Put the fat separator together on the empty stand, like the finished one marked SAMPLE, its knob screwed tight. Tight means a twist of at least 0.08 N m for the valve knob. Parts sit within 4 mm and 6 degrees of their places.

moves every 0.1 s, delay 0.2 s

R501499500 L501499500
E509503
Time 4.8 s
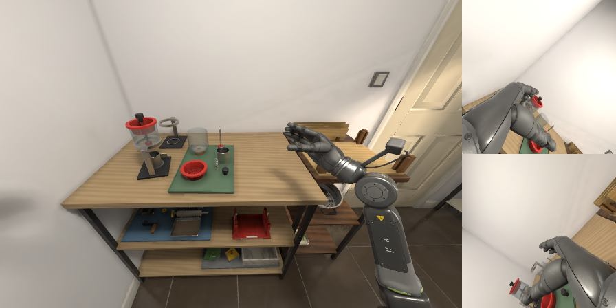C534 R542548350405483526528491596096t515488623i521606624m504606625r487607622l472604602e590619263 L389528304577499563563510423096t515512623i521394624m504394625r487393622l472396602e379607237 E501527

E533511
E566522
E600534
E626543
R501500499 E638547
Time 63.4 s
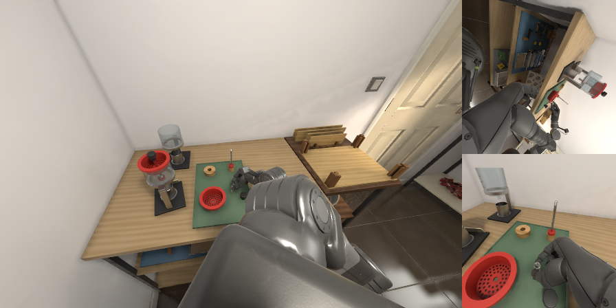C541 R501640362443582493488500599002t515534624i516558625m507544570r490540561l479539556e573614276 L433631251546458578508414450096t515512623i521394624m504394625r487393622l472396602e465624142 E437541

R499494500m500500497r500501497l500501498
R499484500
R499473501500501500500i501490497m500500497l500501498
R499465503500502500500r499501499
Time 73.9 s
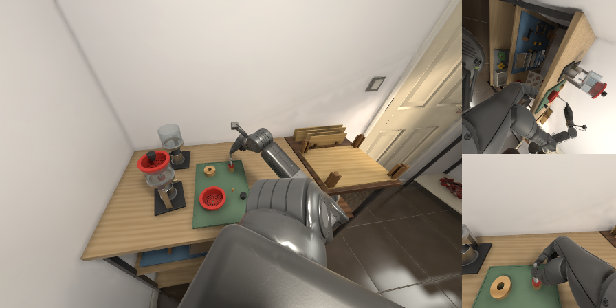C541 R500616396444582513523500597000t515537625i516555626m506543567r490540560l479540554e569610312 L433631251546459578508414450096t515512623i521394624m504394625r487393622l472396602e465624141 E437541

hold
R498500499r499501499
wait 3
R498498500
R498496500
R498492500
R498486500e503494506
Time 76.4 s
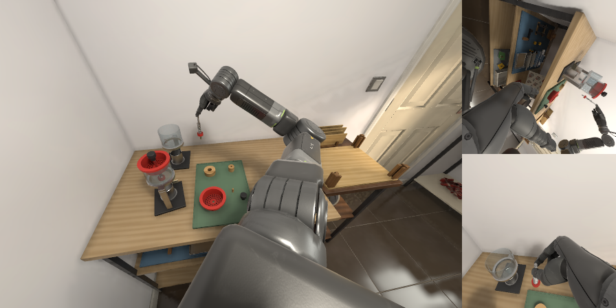C541 R462570406443582502504500600000t515537625i516555626m506544565r489542557l478541552e555565354 L433631251546459578508414450096t515512623i521394624m504394625r487393622l472396602e465624141 E437541

R448480513500495501500
R449487512500495501500
R454496511501495501500
R460505510501495501500
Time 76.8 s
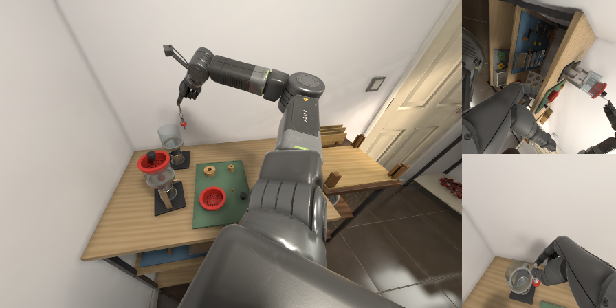C541 R443561411443582497497501600000t515537625i516555626m506544565r489542557l478541552e543534358 L433631251546458578508414450096t515512623i521394624m504394625r487393622l472396602e465624141 E437541

R470515507500496500500
R478522505500497500500
R487529503
R492532501
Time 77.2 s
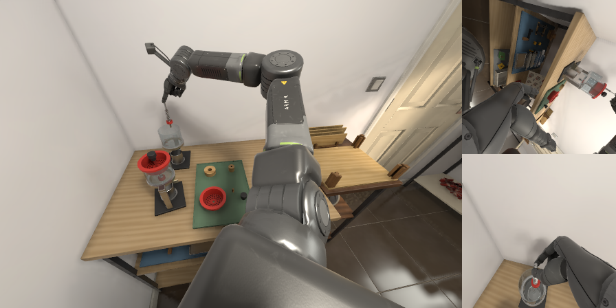C541 R427562415443582494490500600000t515537625i516555626m506544565r489542557l478541552e528525358 L433631251546459578508414450096t515512623i521394624m504394625r487393622l472396602e465624141 E437541

R497533500
R499531499
R500527499
R500522499
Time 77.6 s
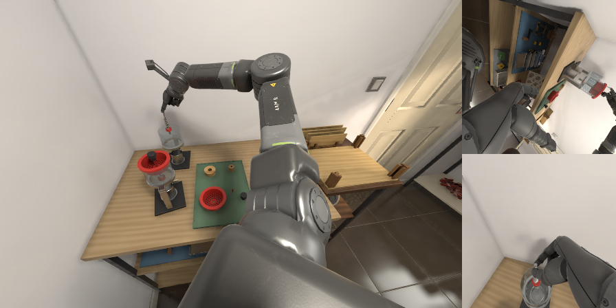C541 R424572416443582493489501599000t515537625i516555626m506544565r489542557l478541552e524527359 L433631251546459578508414450096t515512623i521394624m504394625r487393622l472396602e465624141 E437541

R500516499
R500511499
R499505499
R499503499
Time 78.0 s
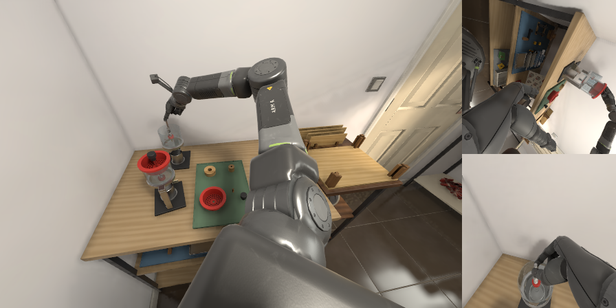C541 R424583416443582493489500599000t515537625i516555626m506544565r489542557l478541552e524530360 L433631251546459578508414450096t515512623i521394624m504394625r487393622l472396602e465624141 E437541

hold
hold
hold
hold
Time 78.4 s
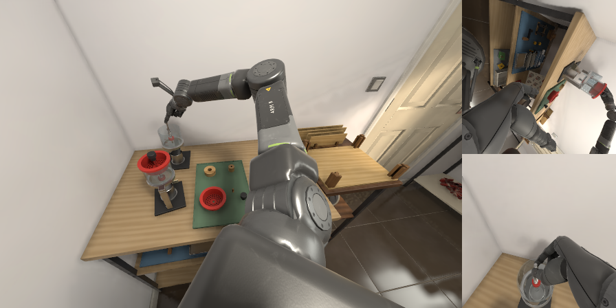C541 R424585416443582493489500599000t515537625i516555626m506544565r489542557l478541552e523530360 L433631251546459578508414450096t515512623i521394624m504394625r487393622l472396602e465624141 E437541

hold
R500498498
hold
hold
